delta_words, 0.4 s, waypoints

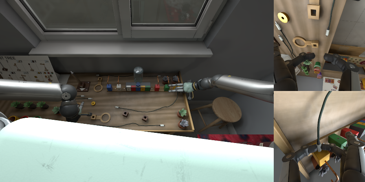R 322 753 416, -53 82 21, -84 -55 0, 6, tips 0 -14 128, 23 77 146, 0 10 131, -23 84 143. L -393 680 178, -37 93 7, -1 7 -100, 21, tips 0 20 129, 23 -103 129, 0 -18 130, -23 -103 129. Base. Camera 1555, 0 88 48, 100 0 0

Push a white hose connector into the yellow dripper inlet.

R down 1 tipaway 0 open 13t500492500i500512494m500509499r500509495 L right 0 close 1t500500500i500501500m500500500r500500500 B500500500
